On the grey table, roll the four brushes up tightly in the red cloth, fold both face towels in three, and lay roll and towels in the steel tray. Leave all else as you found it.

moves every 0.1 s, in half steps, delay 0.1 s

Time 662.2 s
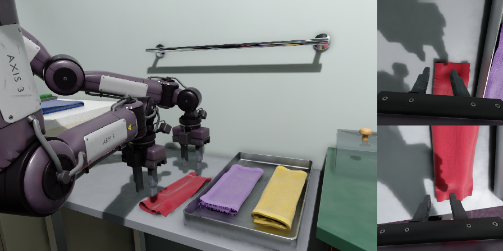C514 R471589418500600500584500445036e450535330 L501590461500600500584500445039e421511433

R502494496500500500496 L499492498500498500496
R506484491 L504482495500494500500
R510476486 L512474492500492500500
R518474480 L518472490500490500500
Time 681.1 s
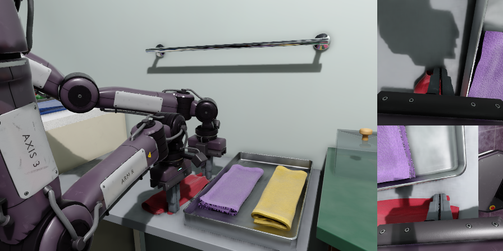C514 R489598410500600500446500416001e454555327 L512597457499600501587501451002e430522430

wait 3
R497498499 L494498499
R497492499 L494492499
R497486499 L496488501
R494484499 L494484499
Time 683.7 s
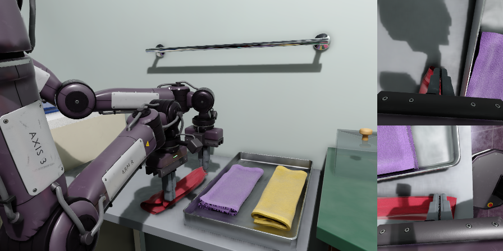C514 R486590412500600500446500416001e456555329 L510590458499600501587502451002e427526430

L496506498
L496514498
L497514499
L497506499500500500528
L497502499
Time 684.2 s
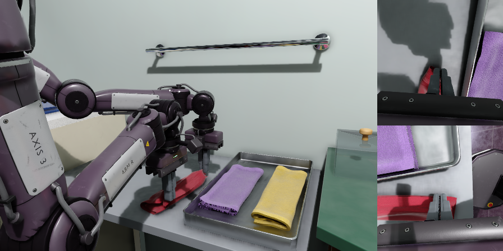C514 R486590412500600500446500416001e456555329 L510592458499600501587502451002e427526430

hold
hold
hold
hold
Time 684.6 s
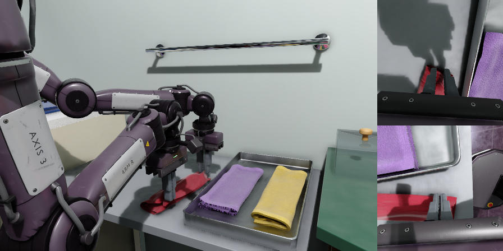C514 R486590412500600500446500416001e456555329 L510593458499600501587502451020e427526430

hold
L497496499
L498496501
hold
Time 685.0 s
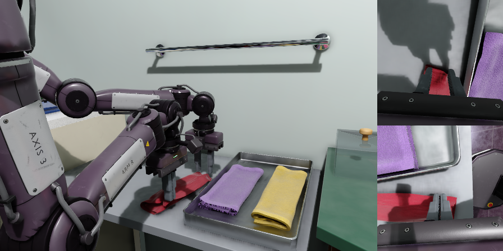C514 R486590412500600500446500416001e456555329 L510593458498600501587502451030e427526430

L498496501
Le508484509
Le512478514
Le513472515
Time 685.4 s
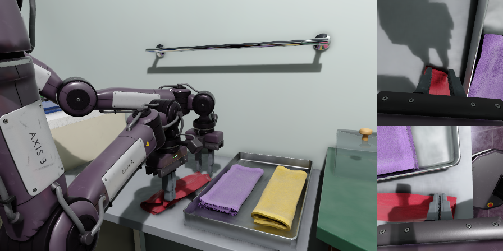C514 R486590412500600500446500416001e456555329 L511592459499600501587502451030e428524431

L499496498500500500503e513470515
R496494501 L497490499e512474514
R491490501 L494482502e507482510
R486482505 L493470505e503490508
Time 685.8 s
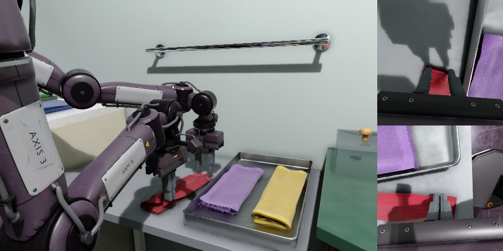C514 R486590412500600500446500416001e456555329 L511592459498600501587502451033e430520434

R480476506 L492464506
R476472507 L490462507
R474472508 L489464505
R472474509 L485468503
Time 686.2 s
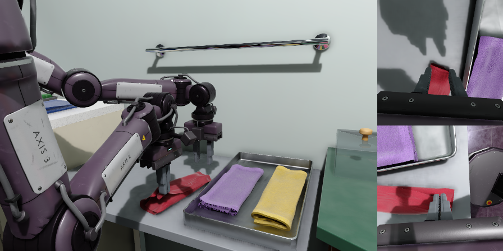C514 R482585413501600500446500416001e457555330 L510585461499600501587502451033e430520435

R472476509 L482472502
R470476509 L479474502
R466476511 L477474501
R462476512 L471476500
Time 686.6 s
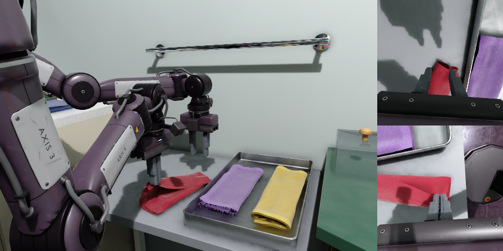C514 R476580415501600500446500416001e457554332 L507579462499600501587502451033e429522434

R462476512e489496520 L470478501
R476484507e487498516 L478486500
R489494502e492498510
hold
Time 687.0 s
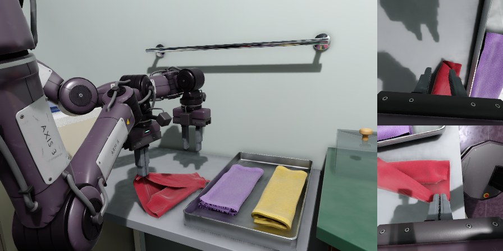C514 R470576418501600500446500416001e456554335 L502575463499600501587501451033e428526430

hold
hold
hold
R488500503501500502500 L471496510501500497500
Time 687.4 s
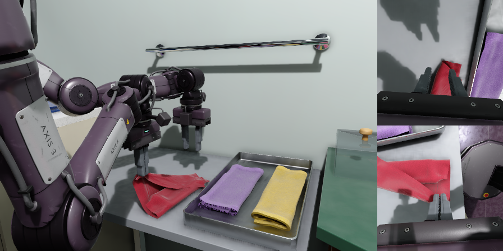C514 R469576418500600500446500416001e456554335 L501575462498600501587502451033e428525430

R499498498500500500500 L496498498500500500500
hold
hold
hold
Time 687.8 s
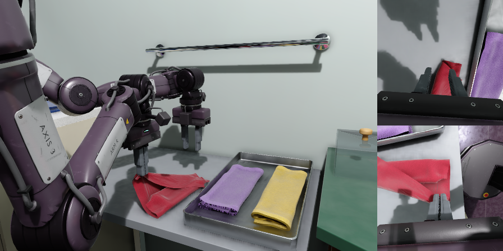C514 R469575418500600500446500416001e456554335 L501575462498600501587502451033e428525430

hold
hold
R499500498 L499494498
Re497492499 L499490498e499488506
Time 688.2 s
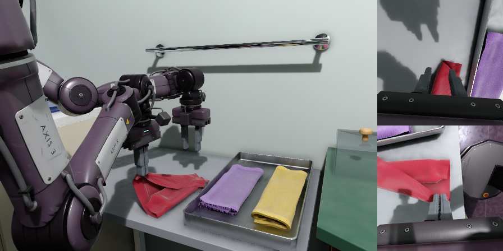C514 R469575418500600500446500416001e456554335 L501575462498600501587502451033e428525430

R499500498e498484497 L499482498e499480506
Re497476495 L498474497e499472506
R499502498e495472493 L496468498e500466507
Re494466492 L496464498e500462507
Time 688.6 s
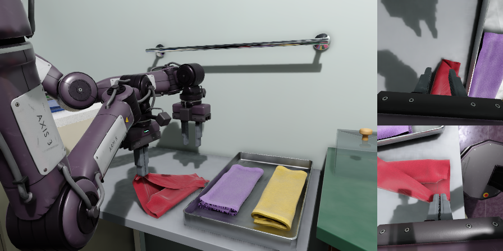C514 R469576418500600500446500416001e455551334 L501571462498600501587502451033e428522430

Re493464493 L499460498e500458507
Re493462493 L498460497e500456507
Re494462495 L496460498e500458507
R499498498e495466496 L496462498e499460506
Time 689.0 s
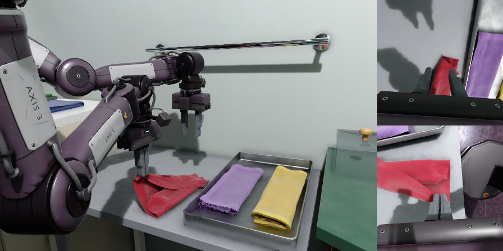C514 R469576418500600500446500416001e454543332 L501563462498600501587502451033e428514430

Re496470498 L499466498e500464507
Re497474499 L499472498e500470507
R497498499e497480499 L496478498e499476506
Re498488501 L496486498e501484504
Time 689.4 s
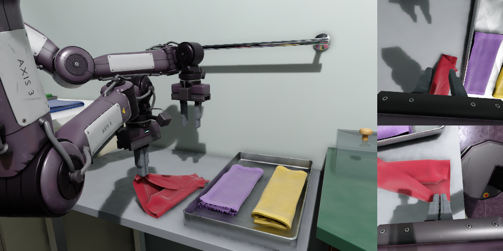C514 R469576418500600500446500416001e453536330 L501556463498600501587502451033e428507430

L498492497
hold
hold
hold
R499496498 Le496504501
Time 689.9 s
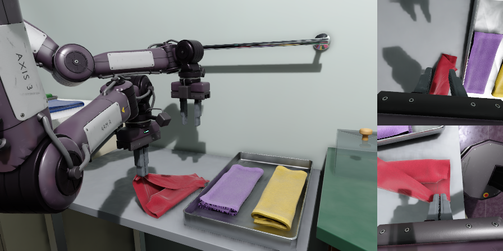C514 R469576418500600500446500416001e453535330 L501555462498600501587502451033e428506430

Le491514494
Le489518491
Le487518492
Le487516495
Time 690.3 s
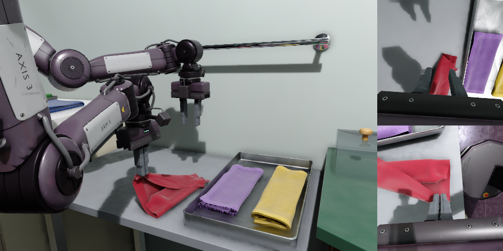C514 R469576418500600500446500416001e453535330 L501555462498600500587502451033e426509427

Le488514496
Le489512498
hold
Le491508501
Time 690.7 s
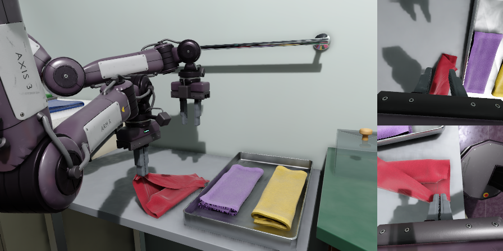C514 R469576418500600500446500416001e453535330 L501555462498600500587502451033e423513425

hold
L486500505e487512502
L456500528499500496500
L426502544497500492500
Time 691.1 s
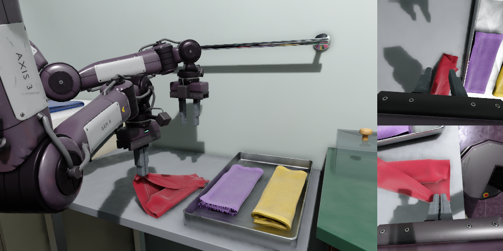C514 R469576418500600500446500416001e453535330 L500555463498600500587502451033e421515425

L415504549497500492500
L416506548495500493500
L423508543495500493500
L427510538497500492500
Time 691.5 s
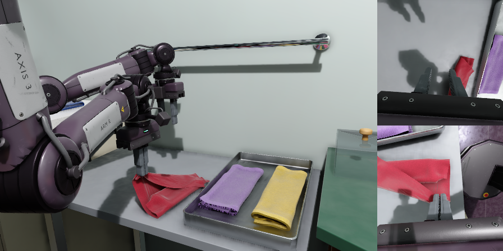C514 R469575418500600500446500416001e453535330 L481556475505600497587494451033e411523422

L428510537498500494500
L432510535497500495500
L434512531495500493500
L439514527497500492500
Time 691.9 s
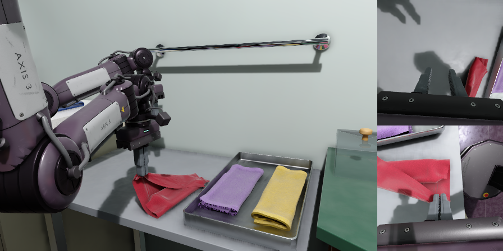C514 R469576418500600500446500416001e453535330 L466559483510599495586488451033e406527419

L442516525497500492500
L444518521497500492500
L446522517497500492500
L455520512495500493500e488506496
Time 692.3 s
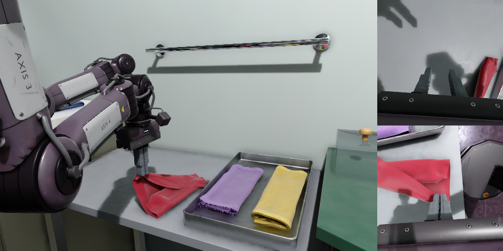C514 R469576418500600500446500416001e453535330 L453563488517598492585482451033e404528416

L475510505498500497500e490504500
hold
hold
hold
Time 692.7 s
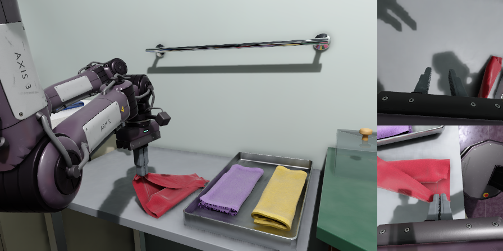C514 R469576418500600500446500416001e453535330 L449566490519598491585479452033e403529415

hold
hold
L502496499
hold
hold
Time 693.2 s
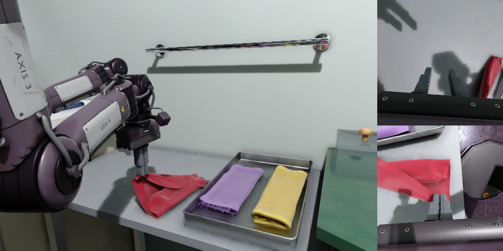C514 R469576418500600500446500416001e453535330 L449565490519598491585479452033e403529415

hold
R489502502501498497500
R477506506503498493500
R474508508502498492500
R472510509502498492500
